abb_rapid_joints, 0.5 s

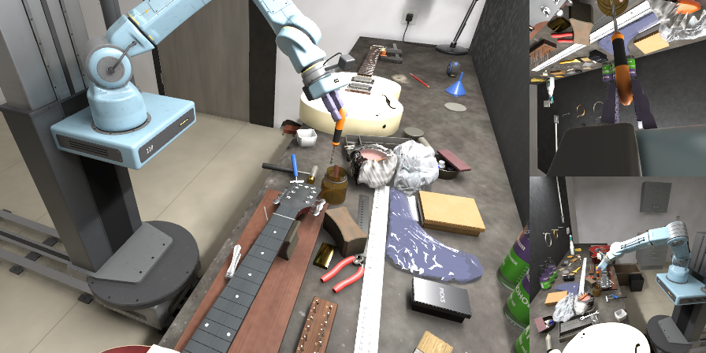R joints -49 54 -67 103 -92 -27 -33, 682 14 1009, 62 -29 -73, 34 94 -8, 17. Torso joints 537. Base. Camera 781 -721 1358, -28 76 -59, 93 36 2
MoveAbsJ [-49.1,54.4,-67.3,103.3,-91.5,-27.4,-33.0], vmax, fine, tool0;
g_MoveTo 17.3;
Set_torso [536.8];
Set_base [0.0,0.0,0.0];

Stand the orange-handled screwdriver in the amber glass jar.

MoveAbsJ [-41.7,57.7,-62.0,98.7,-86.0,-28.7,-36.5], vmax, fine, tool0;
g_MoveTo 0.0;
Set_base [-0.2,0.0,0.0];
